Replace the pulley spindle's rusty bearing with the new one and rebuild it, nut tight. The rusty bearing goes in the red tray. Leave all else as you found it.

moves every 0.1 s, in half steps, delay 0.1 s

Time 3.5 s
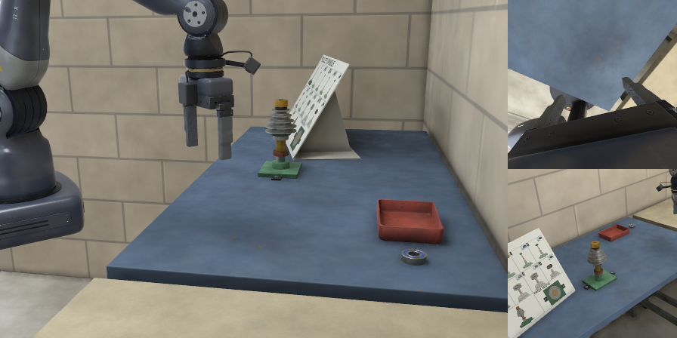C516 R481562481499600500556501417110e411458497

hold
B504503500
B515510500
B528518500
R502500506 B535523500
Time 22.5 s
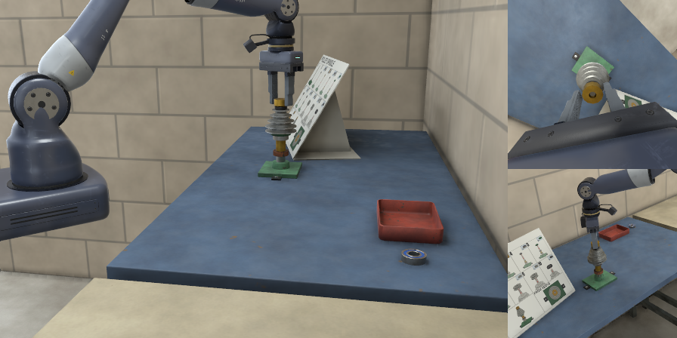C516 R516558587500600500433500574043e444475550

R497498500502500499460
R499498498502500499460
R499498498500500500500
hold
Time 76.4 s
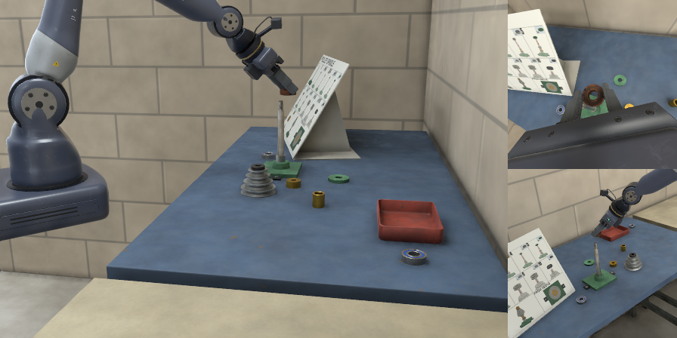C516 R523549578565571527538500407038e420459536

R549530412499518498500
R547528411500520500500
R547528411500520500500
R546530412500520500500
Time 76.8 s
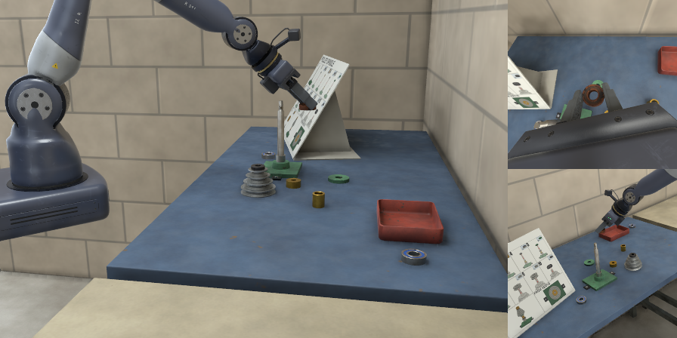C516 R534555559568571517524500403038e427461533

R546530412499518498500
R546528412499518498500
R547528414500518500500
R546530412500516500500
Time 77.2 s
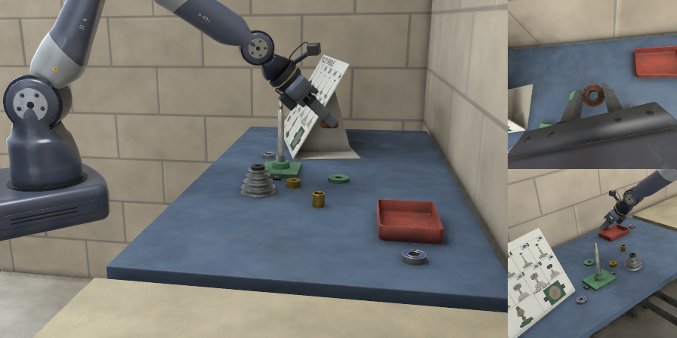C516 R545562540570571507511500401038e437466529

R544528413500516500500
R546528412500516500500
R545528415499516498500
R544528413499514498500
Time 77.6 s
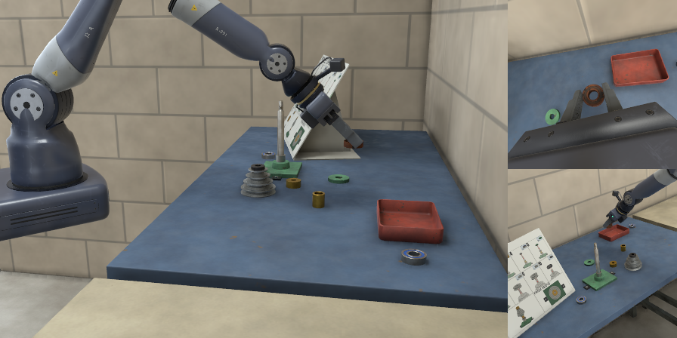C516 R554568523570571500500500400038e447472523

R546528412500514500500
R544528413500514500500
R544528413499514498500
R542528420499512498500
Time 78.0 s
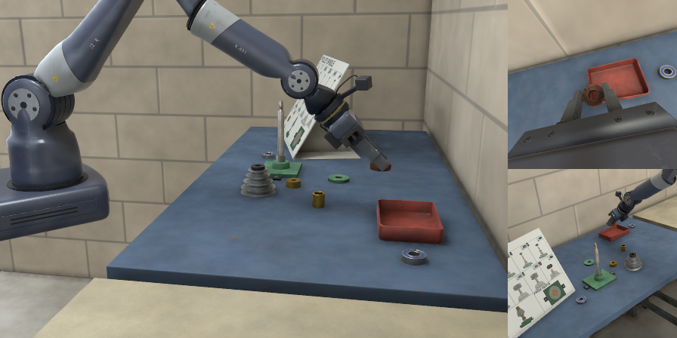C516 R564575504570571493489500401038e456481515

R539532426500510500500
R527534447500508500500
R514534471
R503522491
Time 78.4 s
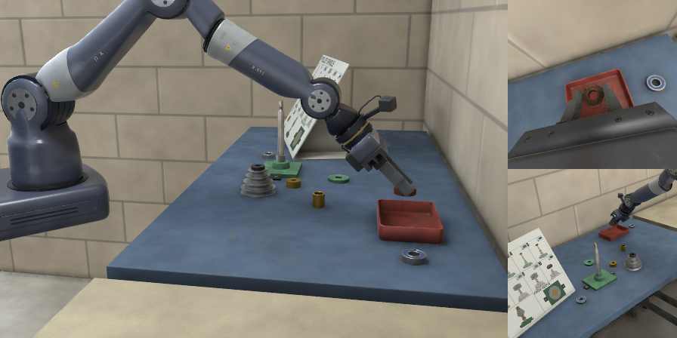C516 R573584488569571487481500402038e463492509

R499508498
hold
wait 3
R497498502
hold
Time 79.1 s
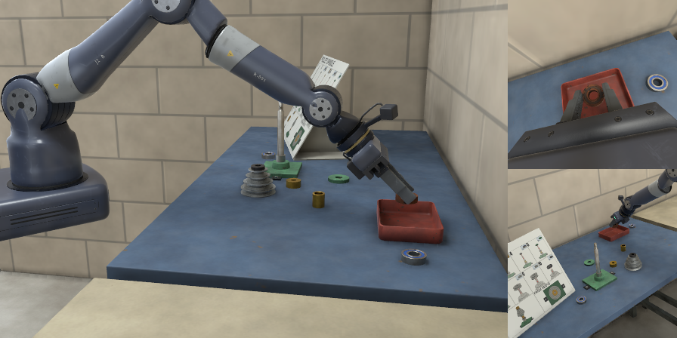C516 R573586487569571487481500402038e465494508

hold
R498496501
hold
R498500501
R500510503
R501522504
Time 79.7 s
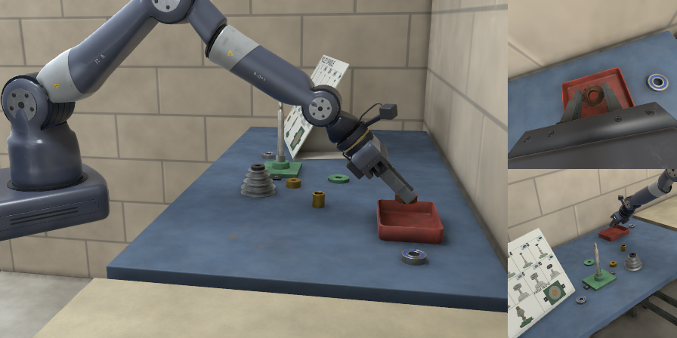C516 R573586488569571487481500402038e465494508

R503534505
R505542507
R502536506499498498500
R498524504
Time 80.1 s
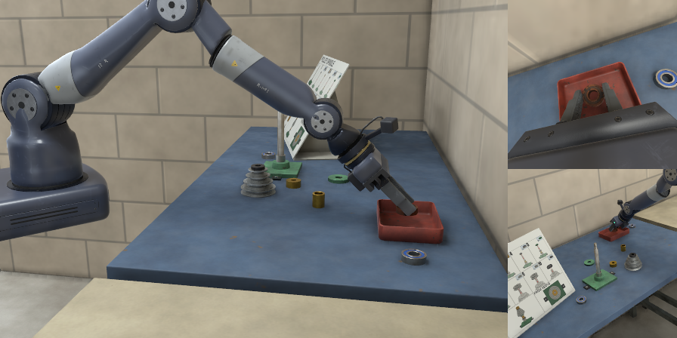C516 R574593489569571487481500402038e468499508

R498516501
R498512501
R498506501
hold
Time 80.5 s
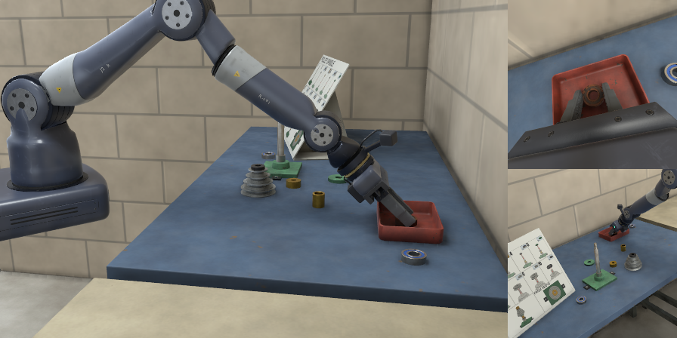C516 R574598489569571487482500402038e469502508

hold
hold
R497498500502500499515
hold
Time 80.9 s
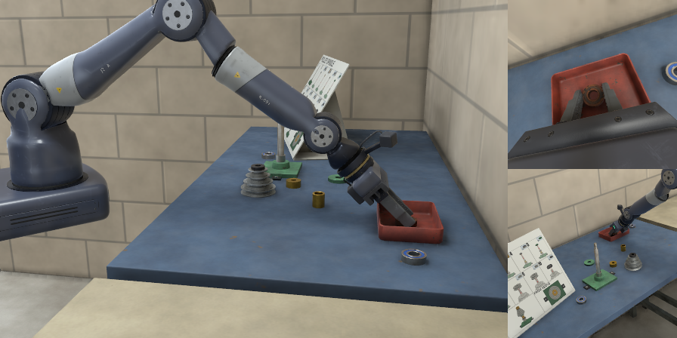C516 R574599489570571487482500402039e469502508

hold
hold
R497490500
R494474499
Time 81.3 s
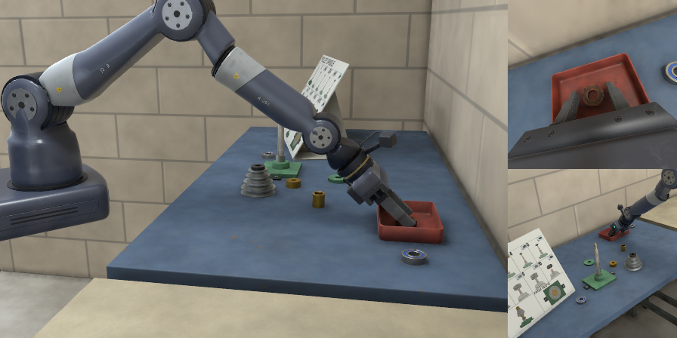C516 R574599489570571487482500402053e469502508

R488456489500502500509
R479440473500506500500
R471446452500508500500
R468466427500512500500
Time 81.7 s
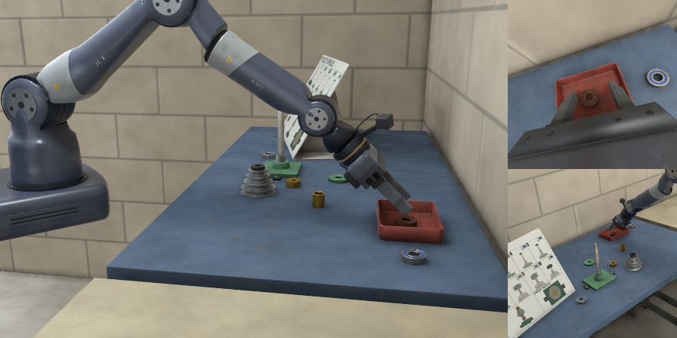C516 R571588485569570485479500402062e465496507

R467484411500514500500
R468496405500516500500
R471506410500516500500
R475518422498514501500
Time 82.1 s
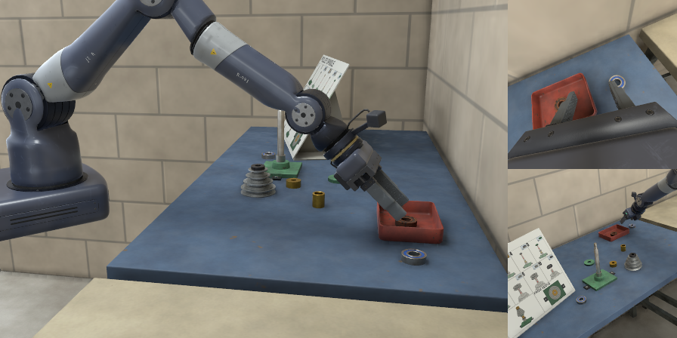C516 R564586466567571478468501405062e461492500

R480526443498510501500
R489530471
R496522491
hold
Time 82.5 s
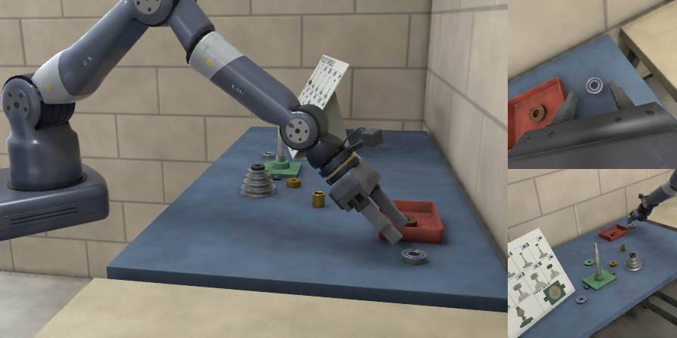C516 R561592456566571474463500407062e461495495

hold
hold
hold
R507508495
R516518491
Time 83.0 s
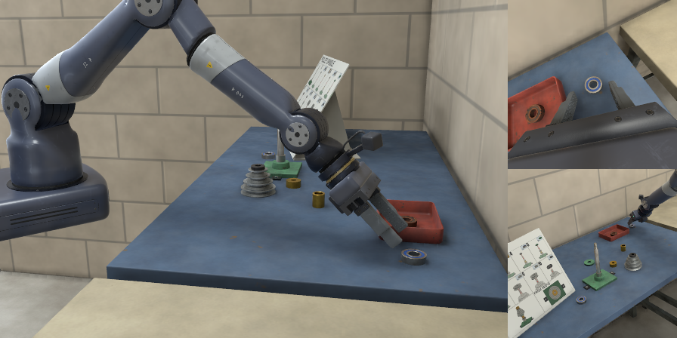C516 R561593456566571474463500407062e462496494

R524526488
R526526489
R521522492
R514514495
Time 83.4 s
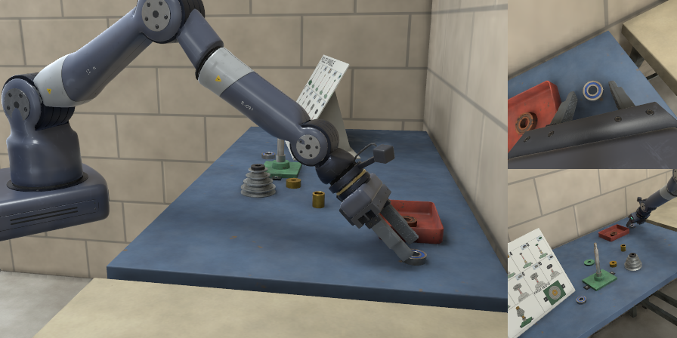C516 R566598453565571474463500407062e465503493

R506506498
hold
hold
R498498501500500500460
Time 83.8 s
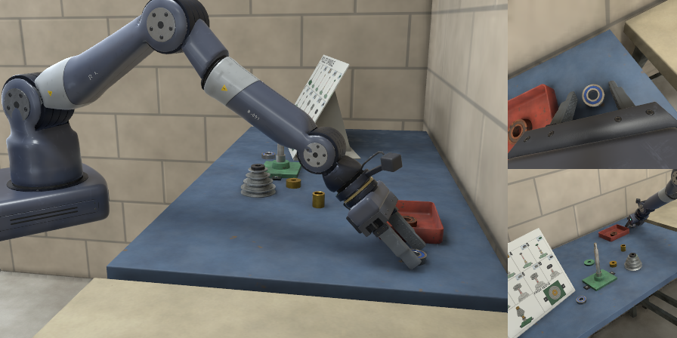C516 R568600453566571474463500407062e467507492

R498498501500500500460
R498498501500500500460
R497498500500500500460
R497498500500500500460
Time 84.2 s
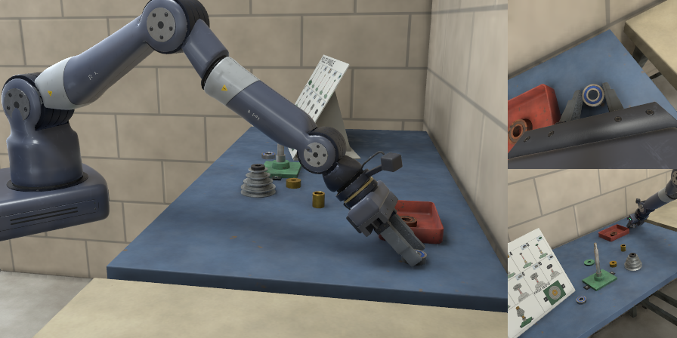C516 R568600453565571474463500407040e467507492

hold
R498494501
R498478504
R497458509
R488440528499496498500
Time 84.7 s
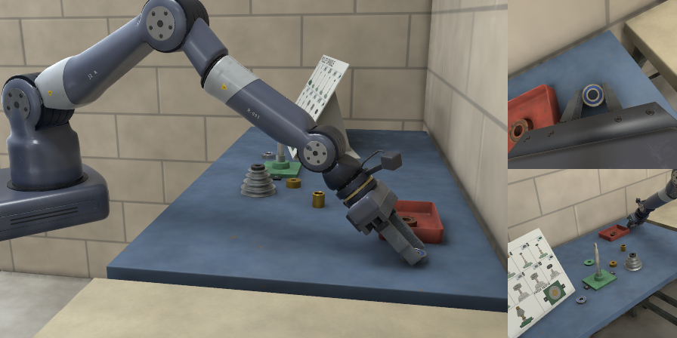C516 R568599453565571474463500407039e466505492

R478432552500492500500
R471434574500490500500
R466448587500490500500
R465454593500488500500
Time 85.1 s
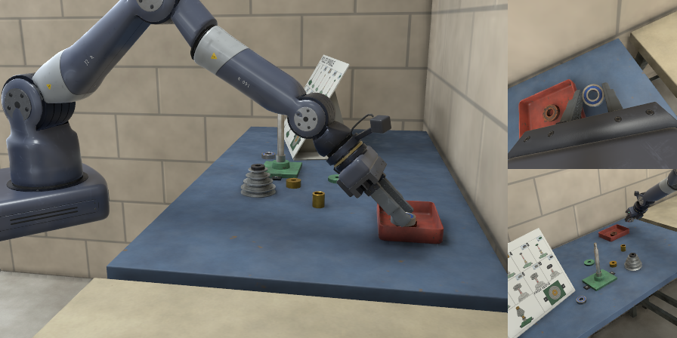C516 R564585463567571477468500405039e461492498

R464454596500486500500
R464454596500486500500
R464456596500486500500
R464456596503486500500
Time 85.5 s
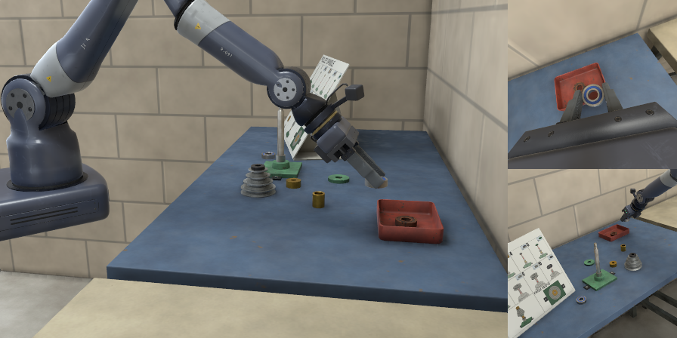C516 R557575484569570483477500403039e452479508

R465456593503484500500
R464454596500484500500
R464456596500484500500
R463456597500482500500
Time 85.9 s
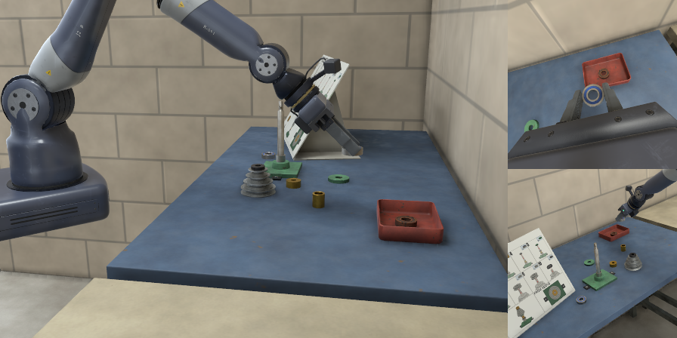C516 R549566504570571492488500401039e443470517

R464456596500482500500
R464456596500482500500
R464458596501482502500
R462460600501480502500
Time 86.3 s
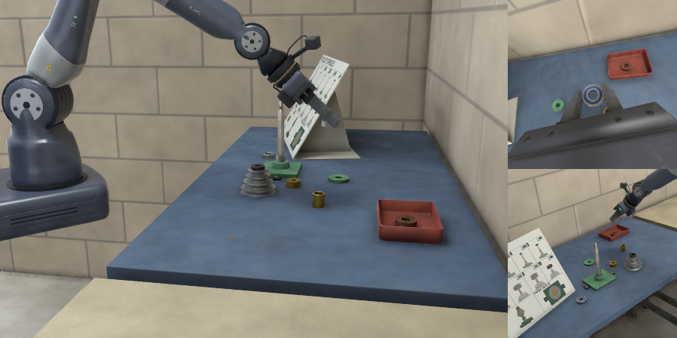C516 R541556525571570501501500400039e432463524

R462466600500480500500
R462472600500480500500
R462478602500478500500
R462484602502478499500
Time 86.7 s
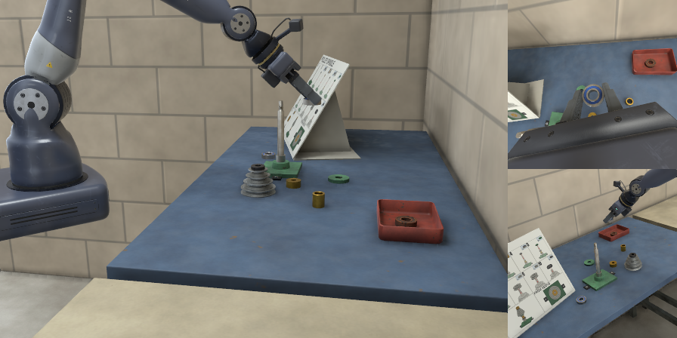C516 R533549548570571511516500401039e423459529

R460488604502478499500
R458492605501476502500
R460498604501476502500
R463504594500478500500
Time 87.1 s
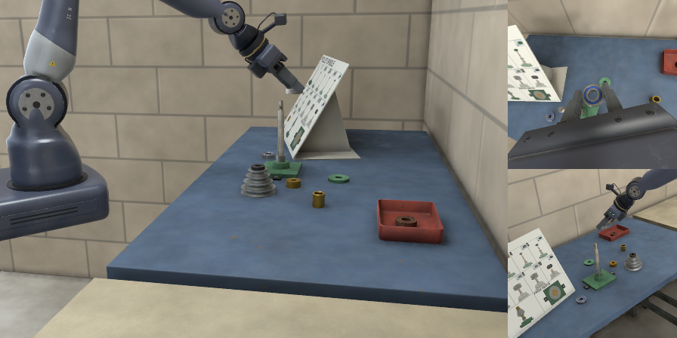C516 R524546570567571523532500405039e418458533

R468510581500482500500
R479520551500488500500
R492528523
R497518507
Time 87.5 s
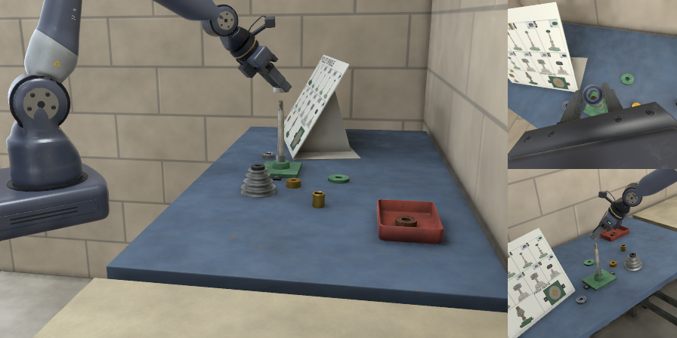C516 R518549588563571531545499410039e418458538

hold
hold
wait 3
R500500497
R501500494
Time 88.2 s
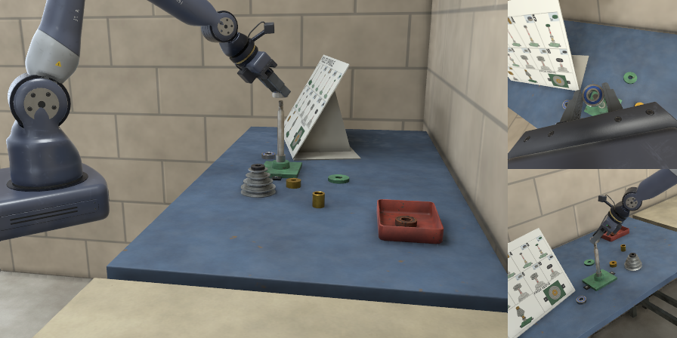C516 R518551589563571531545500411039e420459538

hold
hold
hold
R500510500
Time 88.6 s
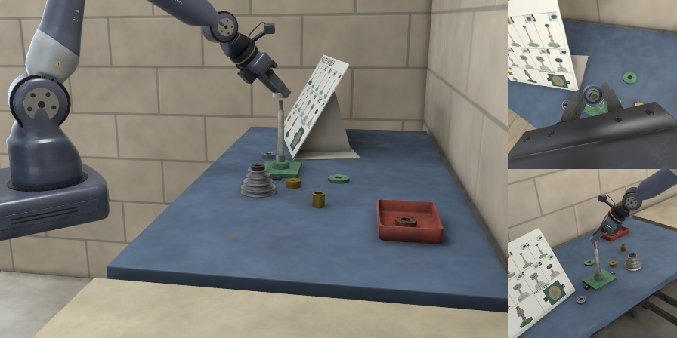C516 R518551588563571531545500411039e420459538

R501524502
R500534500
R497538500502500499500
R499538498
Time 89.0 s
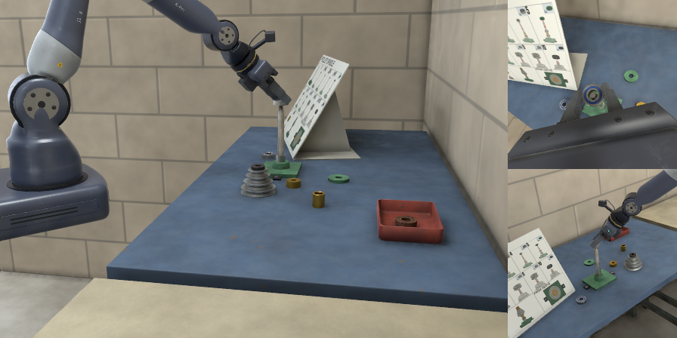C516 R518557588563571532545500411039e422460540

R500540500
R499550498
R499560498
R500570500
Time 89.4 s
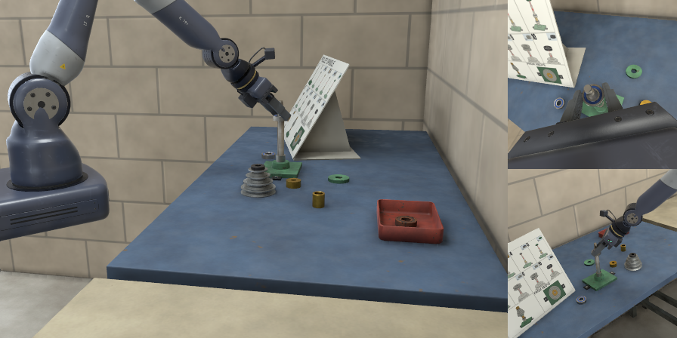C516 R518568588563570532545500411039e428463542

R500574500
R500570500500500500500
R500562500
R499544498
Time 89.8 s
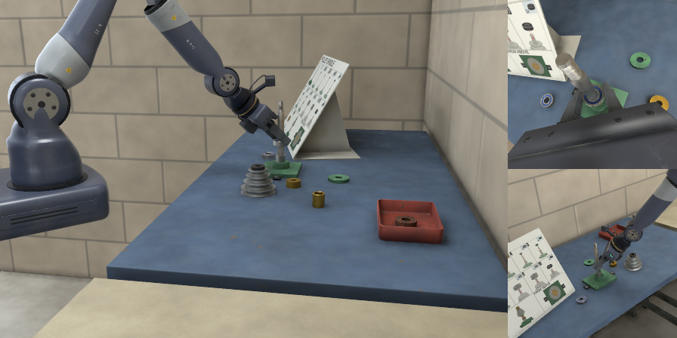C516 R518584588563571532545500411039e438470547

R499526498
R499510498
hold
hold
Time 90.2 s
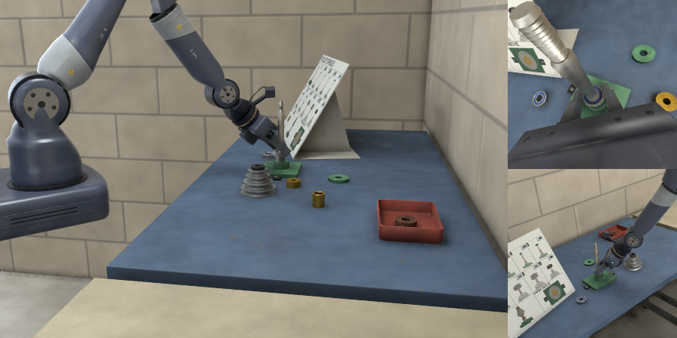C516 R518589588563570532545500411039e442474549

R500500500500500500517
hold
hold
hold
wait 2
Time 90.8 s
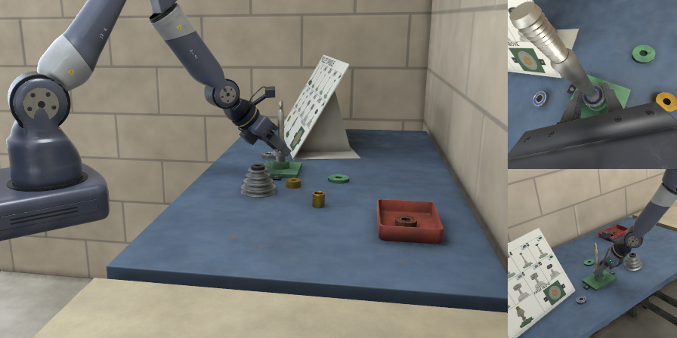C516 R518589588563570532545500411039e442474549

hold
hold
R496496498
R487484492
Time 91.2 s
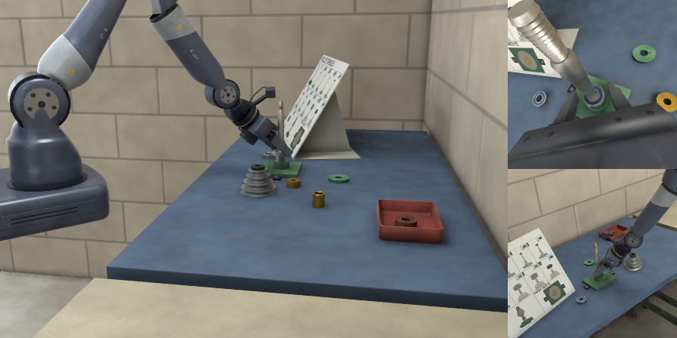C516 R518589588563570532545500411056e443474550

R476472483
R473462458500506500500
R476458431500512500486
R497472409500516500500
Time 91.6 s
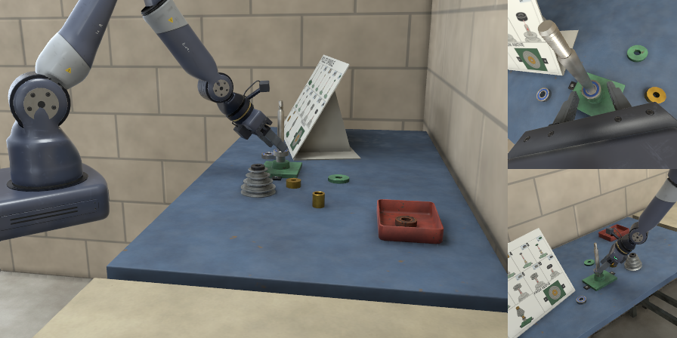C516 R514584584564570531543500410056e437469546

R520492396500520500500
R533504389500524500500
R533506389500526500500
R530508389500526500500
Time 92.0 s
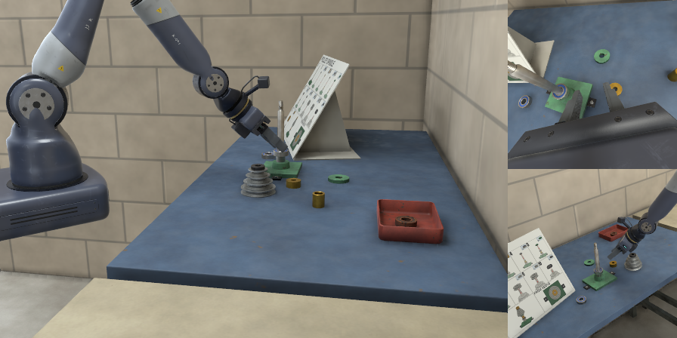C516 R516580563568570521530500405042e435466537

R531510391500524500500
R533510389500524500500
R531510391500524500500
R527516396500524500500
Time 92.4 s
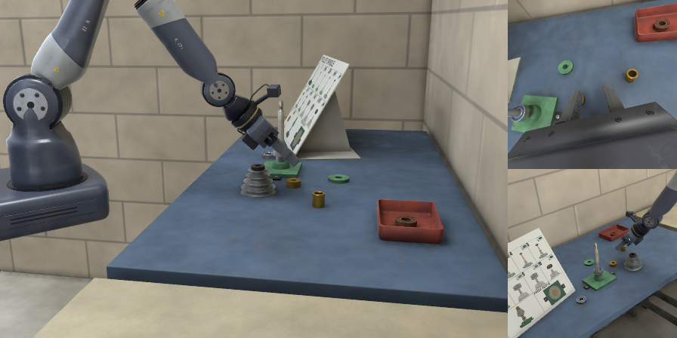C516 R523583539570571509512501401042e440468528

R523524411498520501500
R516530443497512500500
R507532475499506498500
R501522492
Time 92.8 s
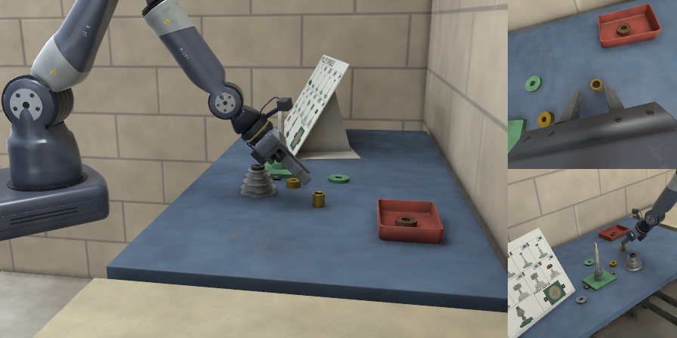C516 R528588520571571499498500400042e446472522

R499506498500500500500
R497500500
hold
R500500500
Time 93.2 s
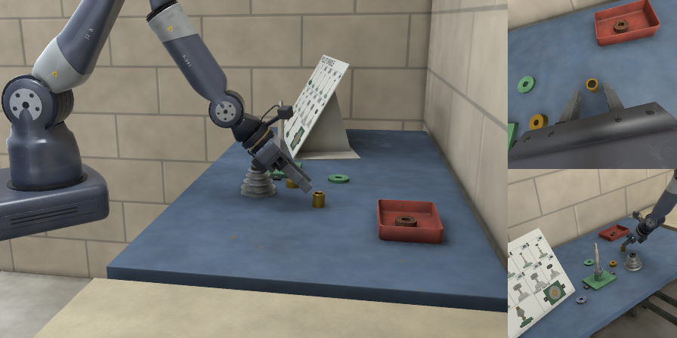C516 R529591519571571498497500400042e448474521

R507508500
R517516500
R524522500
R527526501
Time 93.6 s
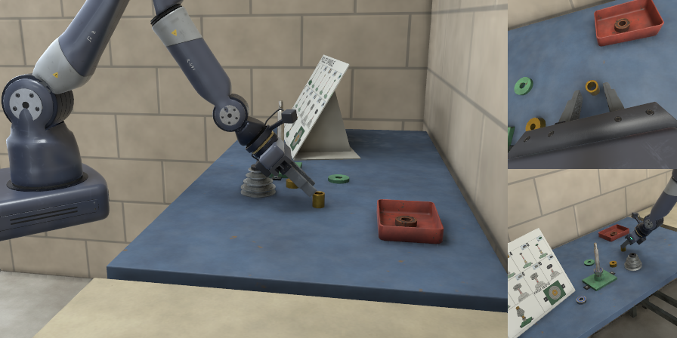C516 R531593519571571498497500400042e450475521

R523522498
R514514500
R506506498
hold
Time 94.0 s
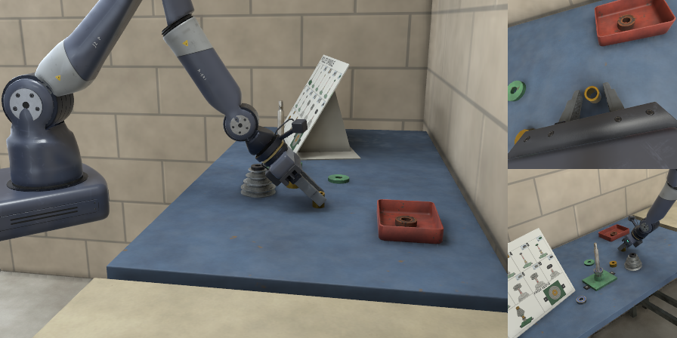C516 R536598519571571498497500400042e455480521

hold
R498498501500500500460
R498498501500500500460
R498498501500500500460
hold
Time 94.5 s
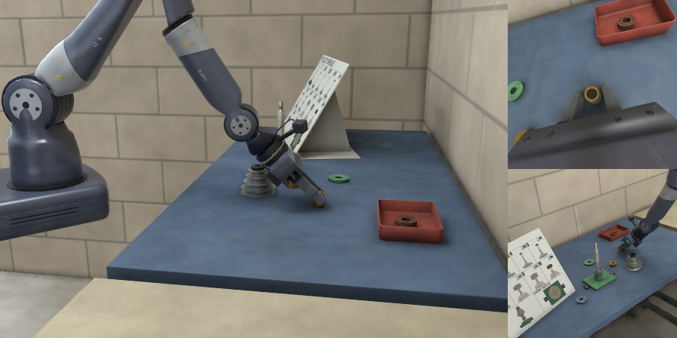C516 R536598519571571498497500400032e455480521

hold
hold
R500496500
R498482501
R498462504
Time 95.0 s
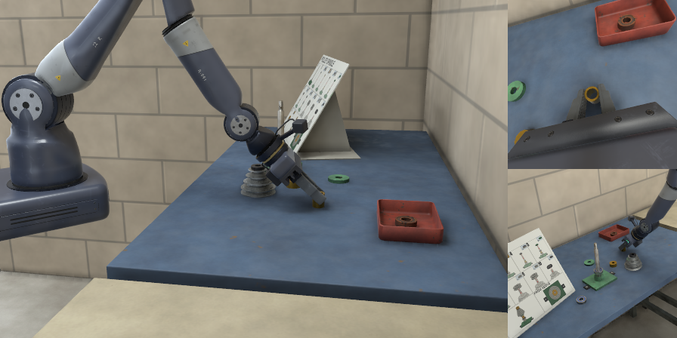C516 R536598519571571498497500400025e455480521

R494438519500496500500
R488422535500492500500
R483420553500490500500
R481428567500486500500
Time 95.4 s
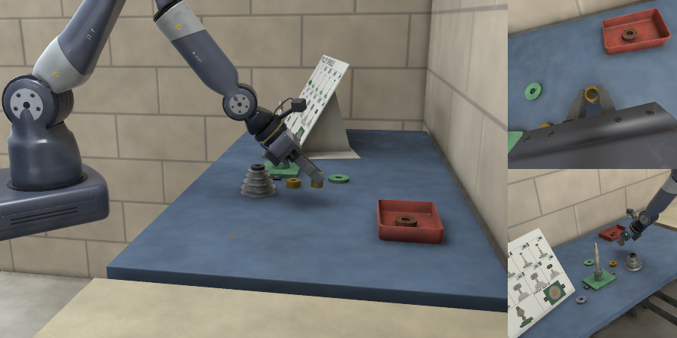C516 R535585524571571500500500400025e447472523

R481428577500484500500
R479430578500484500500
R477430579500484500500
R477430579502484499500
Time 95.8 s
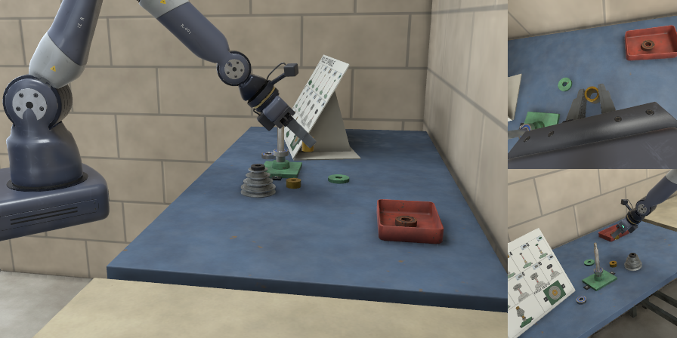C516 R531571537570571507509500400025e434464528

R478430581502484499500
R478434581500482500500
R476438585500482500500
R476446588500480500500
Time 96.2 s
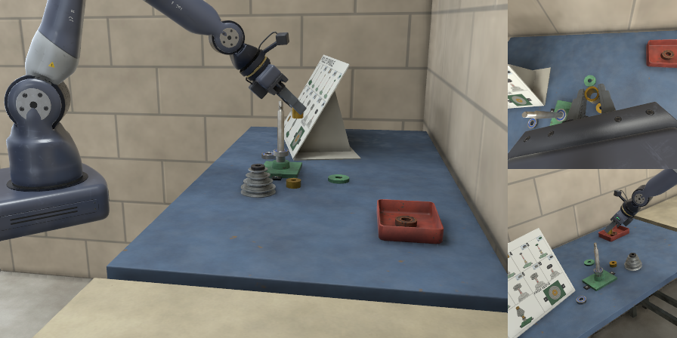C516 R526554556569571516523500403025e422459531

R473458594500480500500
R473470597502480499500
R475486590502480499500
R479504575501482502500
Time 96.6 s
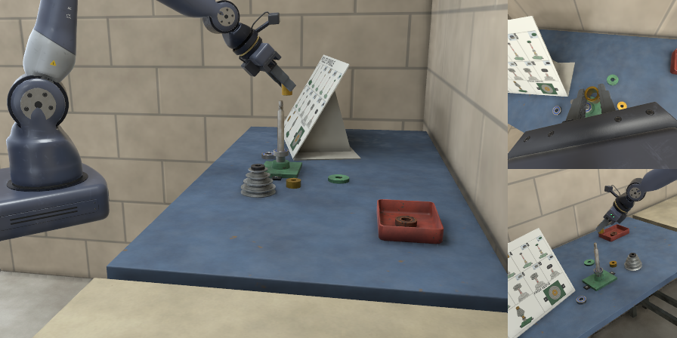C516 R521545577566571526537500407025e416457534

R486520549
R494526519500496500500
R498518504
hold
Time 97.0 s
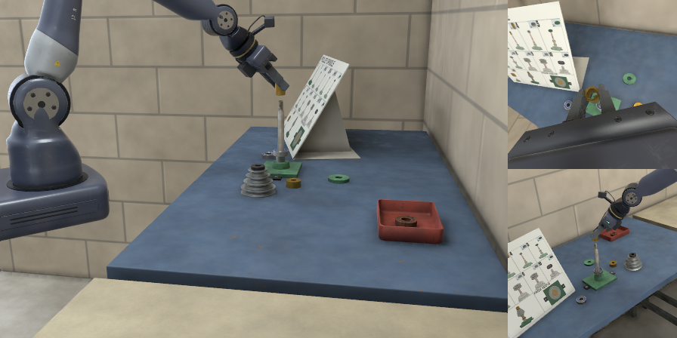C516 R518548588563571532545500411025e418458538

hold
R500510497
R502524499
R502532499
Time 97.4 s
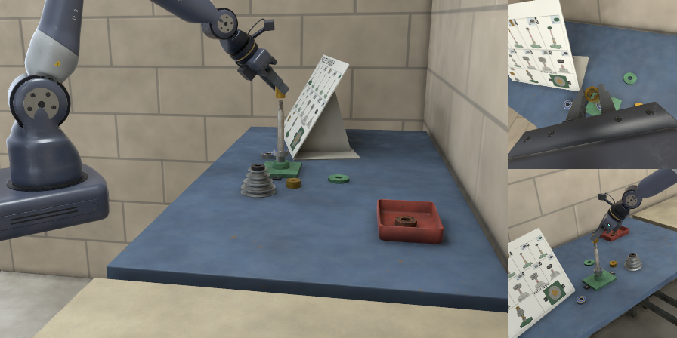C516 R518550588563571532545500411025e419459538

R499534498
R499536498
R499538498
R500544500502500499500
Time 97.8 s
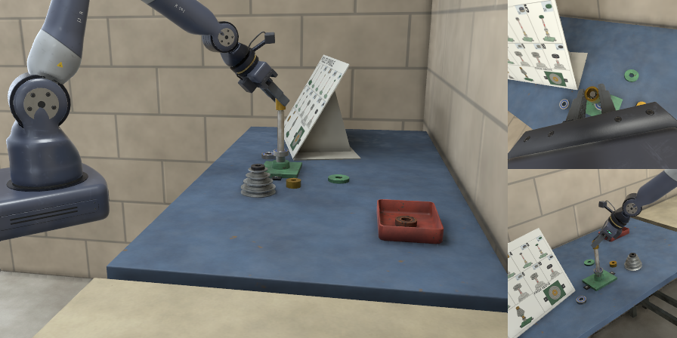C516 R518558588563571532545500411025e423461540

R499554498
R499564498
R499568498
R500566500
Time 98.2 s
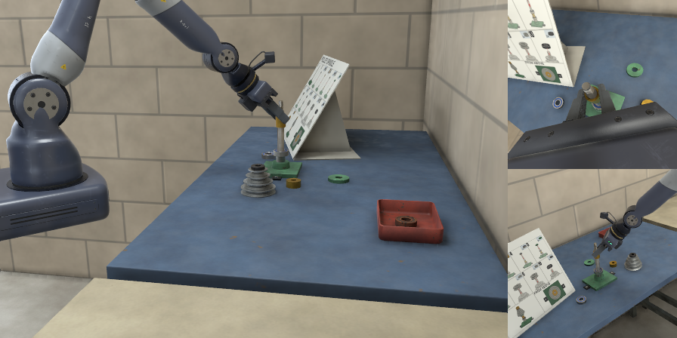C516 R518568588563570532545500411025e430465544

R499554498
R499538498
R499524498
hold
